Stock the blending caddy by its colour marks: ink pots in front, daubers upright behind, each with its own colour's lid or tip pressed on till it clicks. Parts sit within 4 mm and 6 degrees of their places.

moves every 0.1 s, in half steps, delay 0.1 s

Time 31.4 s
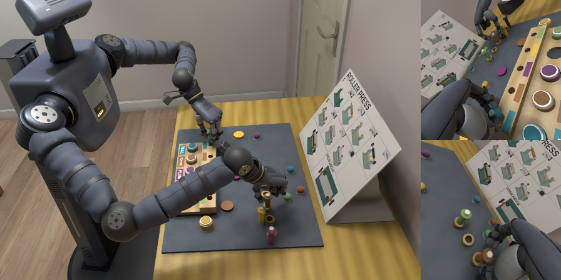C538 R524696430500600500586500551035t515522625i524572625m506572625r490540566l479539560e433666389 L483693501501600498423503564017t515469624i524436625m506437625r490457556l478458551e460656598

hold
Rt500507500i500493500m500494500 Lt500488497i499506498m500506498
Rt500513500i500488500m500488500 L500500500t500498500i500501500m500501500
Rt500512500i500488500m500488500 Lt500501500i500499500m500499500
Rt500503500i500497500m500498500 L500498500t500502500i500497500m500497500
Rt501508497i499498499m500499498r500500498l500500499 L500496500t500503500i500496500m500496500e504492502
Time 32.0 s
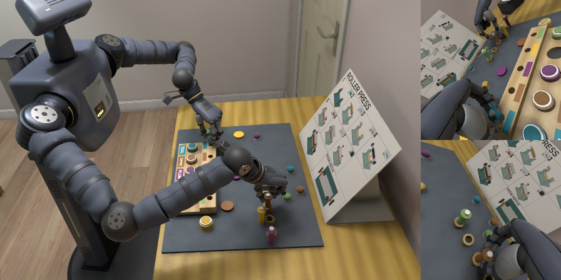C538 R524695430500600500586500551019t515529626i524562626m507563626r490540566l479539560e433666389 L483693501501600498423502564021t515471625i524435625m506435626r490457556l478458551e460656598

Rt502517494i498496498m499496497r500500497l500500497 L500492500t500506500i500494500m500494500r500501501l500501501
Rt502520493i498492497m499492496 L500484500t500513499i500488500m500488499r500500503l500501504
Rt502517494i499491497r500500497l501500497 L499476503t500511500i500491500r500501504l500501503
R500488500t501518494i499488496m500489496r500500497 L497470507m500493500r500503505l501501505
R498474501r500500497l501500498 L496466512500502500500r500502506l501501504
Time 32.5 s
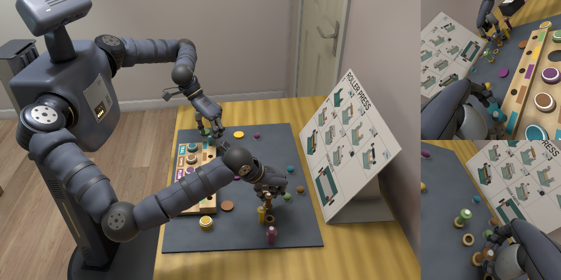C538 R524695430500600500586500551017t515532624i524564625m506564625r490540562l479540556e433665389 L483688502501600498423503564046t515484625i524423625m506423625r490459560l478460555e461653599

R496452505i498489497r500500497l500500498 L495468525500504500500l500500503
R488438515500498500500i498490497r500500497l500500498 L493476540501506502500r500499503l500500502
R467444541500492500500 L491492549501508502500r500500502
R449462567500486500500r500501498l500501498 L489508553500510500500
R439478578500484500500 L489520553500510500500l501501501
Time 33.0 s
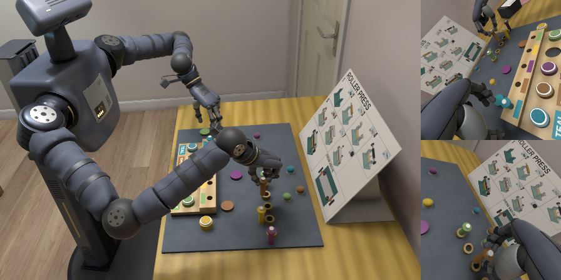C538 R518682439500600500583500556017t515532624i524563625m506564625r491540559l479540553e434662388 L481684512501600498427502568047t515485625i524423625m506422626r490460566l478460559e452647610

R437486582501484502500 L491526549503508501500
R437492582501486502500r499501499l500501499 L492532546503508501500
R437496582500486500500e505506511 L493534543501508502500
R435498583500484500500 L493536540501506502500
R435500583501484502500r500501499 L494538538500504500500
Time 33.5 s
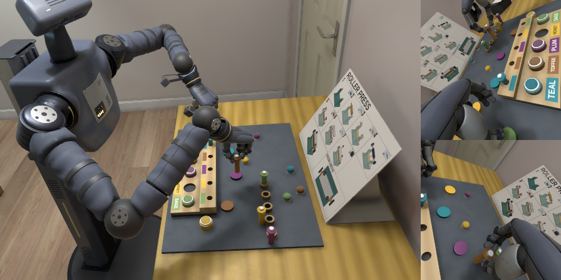C538 R500679461501600500574500567017t515532624i524563625m506564625r490541557l478541552e435665391 L478692525500600500432500574047t515485625i524423625m506422626r490460566l479461559e439644620

R437506582501484502500 L494538530500504500500
R440508580501484502500 L495534522500504500500
R446514571500486500500 L497528514
R453520560500490500500r500502499 L498522511502502499500
R469520540501492502500 L499514506
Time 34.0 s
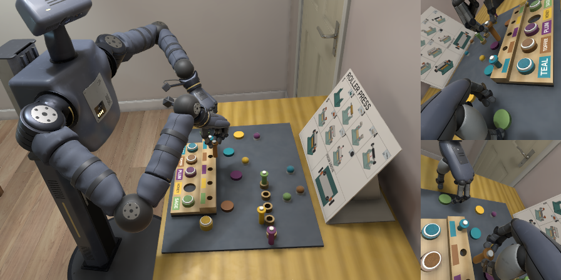C538 R485683482500600500565500576017t515532624i524563625m506564625r490542556l478541551e438670399 L477701531500600500435500576047t515485625i524423625m506422626r490460566l479461559e433643624

R484518520 L500510500
R494512506
R498504501
hold
hold
R500500500501500497500
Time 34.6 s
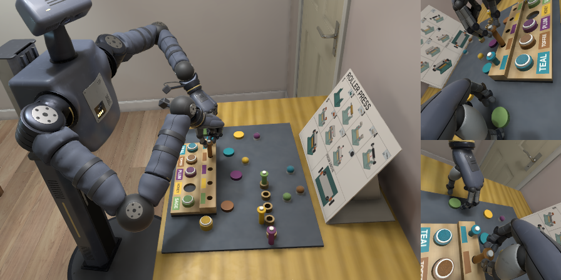C538 R482685485500600500563500577017t515532624i524563625m506564625r490543556l478541551e438671400 L477702531500600500435500576047t515485625i524423625m506422626r490460566l479461559e433643624

R499502498504500495500 L497502499
R496506498505500497500 L497504499
R499510498 L497506499
R500510500 L499508498
R500510500 L500510500
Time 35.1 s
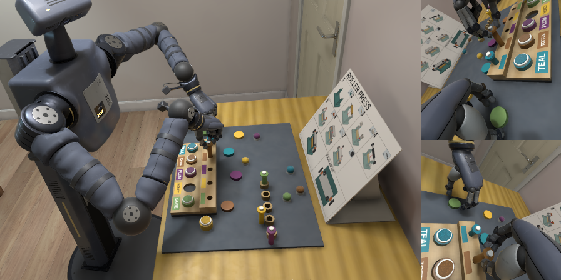C538 R482687485502600503563497577017t515532624i524563625m506564625r490543556l478541551e436673399 L477703531501600500435500576047t515485625i524423625m506422626r490460566l479461559e433643623

R500510500 L500512500
R500510500 L500512500
R500510500 L500510500
R500510500 L500508500
R499510498 L500508500
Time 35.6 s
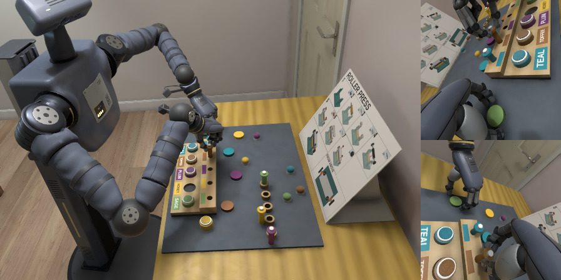C538 R482690485502600503563497577017t515532624i524563625m506564625r490543556l478541551e435674398 L477706531500600500435500576047t515485625i524423625m506422626r490460566l479461559e433645623

R499510498 L500506500
R500510500 L500504500
R500512500
R500512500
hold
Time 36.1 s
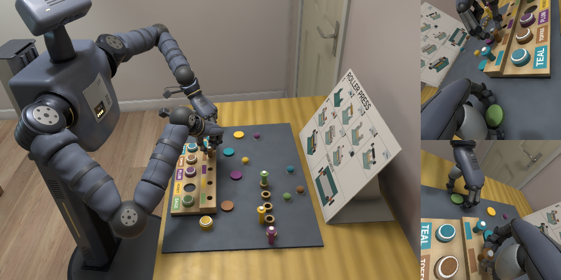C538 R482693484502600503563497577017t515532624i524563625m506564625r490543556l478541551e433676398 L477707531501600500435500576047t515485625i524423625m506422625r490460566l479461559e433645623

Lt500499499
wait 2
Rt501514495i498492497m500492497 Lt500497500i500503500m500504500
R500500500t500506499i499497499m500497499 Lt500489500i500512500m500512500
Rt500499500i500501500m500501500
R500498500t500499500i500502500m500502500 Lt500490501i500507500m500512500
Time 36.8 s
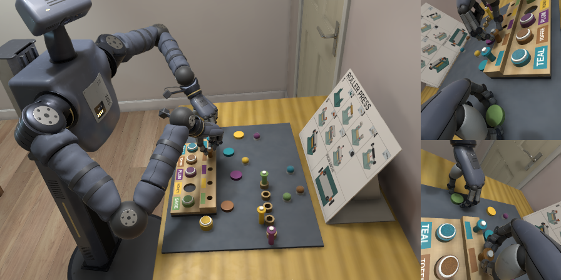C538 R482693484502600503563497577019t514530624i524563625m506565625r490543556l478541551e433676398 L477707530501600500435501576034t515478624i524430626m506429626r490460566l479461559e433645623

R501494502t500498500i500503500m500503500 Lt501496499i499503499m500500499
R502488499t500497500i500504500m500504500 Lt502485496i498507498m500504497r500500498l500499498
R502478496t500493500i500507500m500507500r500499502l500499503 Lt503475492i498513496m500509495r500500497l500500497
R504470492m500504500r500498506 L498502501t503473492i498515496m500511496l501500497
R511464481500504500500i500503500r500498504l501497504 L498492501t502473491i498517495m500513496r500500497l501500497
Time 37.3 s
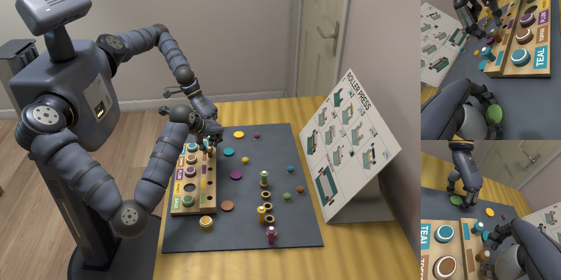C538 R483688484502600503563497577033t514524624i524571625m506572625r490542558l478541553e435674398 L477707530501600500435500576031t515476624i524430626m506430625r490460563l479461557e433645623

R519462466500506500500r500498506l501499505 L498478501r500500497
R525466455500506500500t501499500r500499505 L499454498l500500498
R529472445498508501500 L499434491m499513496r500500497l500500498
R531480441498510501500l500500502 L497428466501504502500e533492485
R533486440500510500500r500500501 L493432438499508503500r500499497l500499498
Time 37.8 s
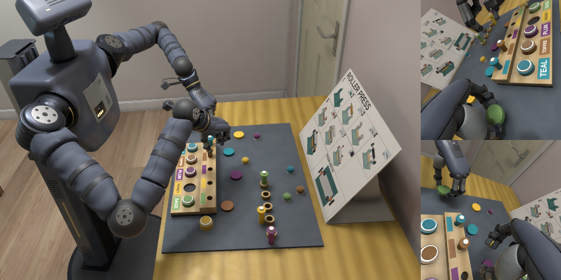C538 R489680471502600502569498573035t515522624i524572625m506572625r490540565l479539559e434668392 L476694528500600500436500577031t514476624i524431625m506430625r490460559l479461553e435642622

R536492438500508500500 L491448417500510500500
R536496438500508500500 L490464404500510500500
R534500439498510501500 L489474400500510500500t504473492r499499499l500499499
R531502439498510501500 L487482401500510500500e586526405
R531502439500510500500 L486490399500510500500e578520403
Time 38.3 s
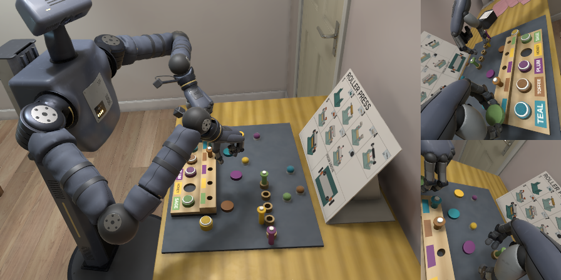C538 R499679454501600501575498566035t515522624i524572625m506572625r490540566l479539560e431665386 L473684502500600500443500582031t515476624i524431625m506430625r490459557l478459552e459650602

R533504440500508500500 L488494398500510500500t503472491m500512496r500499499l500499499e568516400
R534506439498508501500 L488498398500512500500
R534508439498510501500 L488500398499512498500
R533510440500510500500 L486504399497510499500
R531512441499510498500 L487506401498510501500
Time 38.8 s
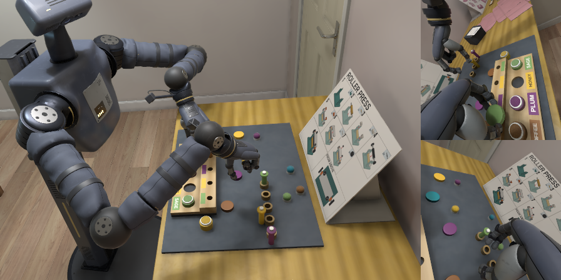C538 R508681437500600501580499559035t515522624i524572625m506572625r490540566l479539560e428663382 L470684474500600500452500588031t515477624i524431625m506431625r490458556l478458551e474654573

R531514441499508498500 L487510401500512500500
R532516443498508501500 L487514401499512498500
R531520446498508501500 L487520401499510498500e506504407
R527520454500508500500 L488526405500510500500
R519520464500506500500 L489532418497508499500
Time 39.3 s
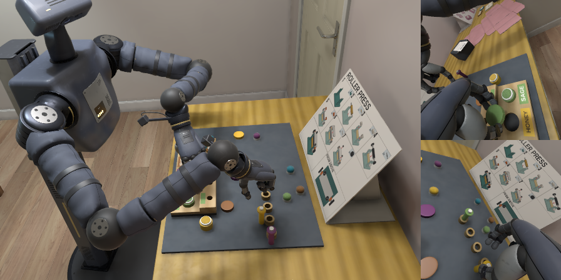C538 R517686422500600500585500553035t515522624i524572625m506572625r490540566l479539560e427662381 L467689447500600501462499592031t515477624i524431625m506431625r490458556l478458551e477656546

R514520474499504498500 L492536436497506499500
R509516485 L496532462
R504512495500502500500 L499524484
L499514498
hold
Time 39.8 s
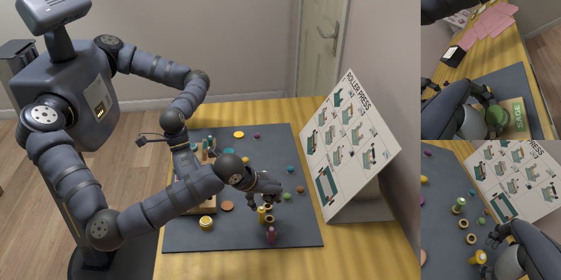C538 R519690418500600500586500551035t515522624i524572625m506572625r490540566l479539560e427663381 L465696437500600500464500593031t515477624i524431625m506431625r490458556l478458551e474660538

L501500502500502500500
L500500500
hold
R500500500
R499502498 L500500500502500499500
R497506499 L500500500503500498500
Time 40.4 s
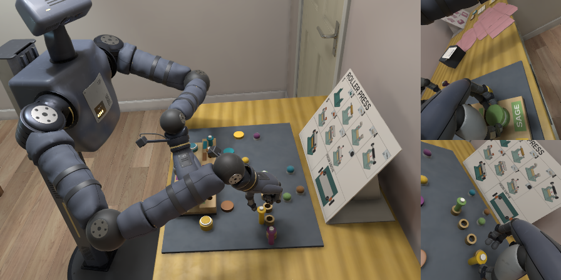C538 R519690418500600500586500551035t515522624i524572625m506572625r490540566l479539560e427663381 L466696437500600501465499594031t515477624i524431625m506431625r490458556l478458551e474659538

R497512499 L499502498504500495500
R500518500 L499502498504498495500
R500520500 L497506499
R500518500 L498510501
R500514500 L500512500
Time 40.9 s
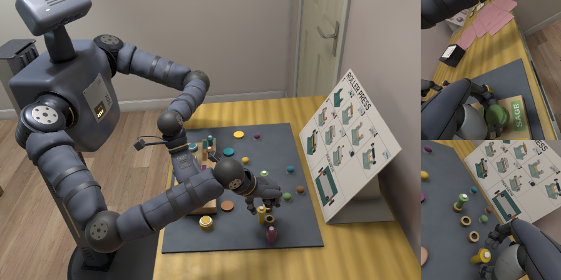C538 R519694418500600500586500551035t515522624i524572625m506572625r490540566l479539560e426665381 L465698437503600503464498593031t515477624i524431625m506431625r490458556l478458551e474659536

R499510503 L500510500
hold
R500500500
hold
hold
Rt500504500i500496500m500496500 L500508500t504468489i497518495m500513496r500499500
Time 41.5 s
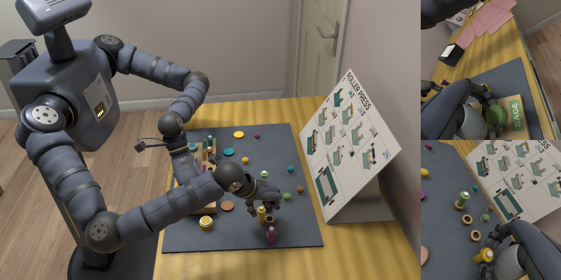C538 R519696418500600500586500551035t515522624i524572625m506572625r490540566l479539560e425666382 L465699437503600503464498593031t515477624i524431625m506430625r490458556l478458551e474660536

Rt500505500 L500512500t504465487i497520494m500515495
Ri500495500m500496500 L501516502t504464486
Rt500504500i500495500m500496500 L501522502
Rt500504500m500496500 L501526502
Rt500501500i500499500m500499500 L501528502
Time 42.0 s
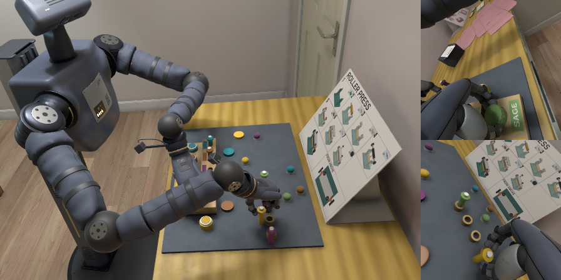C538 R518695418500600500586500551022t515528624i524565625m506565625r490540566l479539560e425666382 L465700437503600502464499593030t514476624i524432625m506430625r490457556l478458551e474661537

Rt500510498i499495499m500496499r500500499l500500499 L501526502t504465487i497519494m499517493
Rt502523492i498489497m499490496r500500497l500500497
Rt504534486i498483494m499484493l501500497 L502514503
Rt504531486i498484494r500500497 L502506503504500502500
Rt503529488i498483494m500484493r500500497l501501498 L502506503
